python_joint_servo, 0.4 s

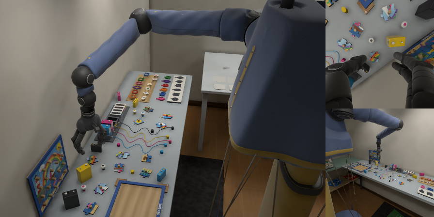R joints 85 20 -106 91 -72 -8 114, 774 -10 948, 6 -2 -100, 69 72 3, 71, tips 0 -47 177, 15 46 178, -15 46 178. Torso joints 881. Base. Camera 265 1012 1842, 14 -84 -53, -99 -17 1
arm.servo_j([1.492, 0.344, -1.855, 1.582, -1.250, -0.139, 1.997])
arm.gripper.move(0.071)
arm.move_thumb(0.000, -0.047, 0.177)
arm.move_index(0.015, 0.046, 0.178)
arm.move_middle(-0.015, 0.046, 0.178)
torso.move(0.881)
base.move(0.000, 0.000, 0.000)

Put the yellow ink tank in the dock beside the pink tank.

arm.servo_j([1.468, 0.218, -1.878, 1.466, -1.211, -0.141, 1.843])
arm.gripper.move(0.072)
arm.move_index(0.015, 0.047, 0.178)
arm.move_middle(-0.015, 0.047, 0.178)
torso.move(0.883)
